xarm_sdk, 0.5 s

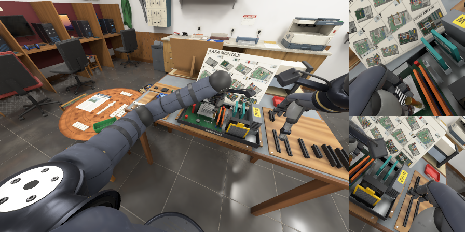R 499 -151 996, 0 0 -100, 100 0 0, 96, tips 15 -12 123, 21 106 124, 4 106 125, -13 107 122, -28 104 102. L 617 46 890, 1 0 -100, -100 -3 -1, 2, tips 10 -35 125, 19 -58 125, 6 -45 70, -10 -41 62, -22 -41 56. Base. Camera 125 36 1262, 66 32 -68, 44 -90 0
right.set_servo_cartesian([499.2, -151.1, 995.9, -180.0, 0.0, 90.0])
right.set_gripper_position(850)
right.move_thumb(15.0, -12.0, 123.1)
right.move_index(21.1, 105.6, 124.2)
right.move_middle(4.0, 106.3, 125.3)
right.move_ring(-12.5, 106.7, 121.6)
right.move_little(-28.1, 104.4, 102.2)
left.set_servo_cartesian([616.9, 46.1, 889.9, -179.7, -0.1, -88.6])
left.set_gripper_position(16)
left.move_thumb(10.0, -34.7, 124.9)
left.move_index(19.5, -58.2, 125.3)
left.move_middle(6.4, -45.0, 70.1)
left.move_ring(-9.8, -40.8, 62.1)
left.move_little(-21.8, -40.5, 56.4)
base.move(0.0, 0.0, 0.0)

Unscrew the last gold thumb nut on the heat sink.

right.move_thumb(14.9, -12.0, 123.1)
left.set_servo_cartesian([616.8, 45.9, 889.9, -179.7, -0.1, -88.6])
left.set_gripper_position(74)
left.move_thumb(15.6, -30.0, 124.1)
left.move_index(14.7, -64.2, 125.3)
left.move_middle(6.4, -44.9, 70.1)
left.move_ring(-9.8, -40.8, 61.7)
left.move_little(-21.4, -40.6, 56.0)
